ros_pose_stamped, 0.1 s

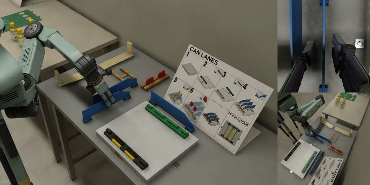R 562 -102 66, 37 1 -93, 0 -100 0, 30. Base. Camera -15 -959 966, 51 57 -64, 75 -66 1
pose: {position: {x: 0.5615, y: -0.1016, z: 0.0662}, orientation: {x: -0.982, y: -0.001, z: -0.190, w: 0.003}}
gripper: {position: 0.0302}
base: {forward: 0.0000, left: 0.0000, turn_left: 0.000}

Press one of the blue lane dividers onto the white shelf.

pose: {position: {x: 0.5604, y: -0.1019, z: 0.0585}, orientation: {x: -0.982, y: -0.001, z: -0.190, w: 0.002}}
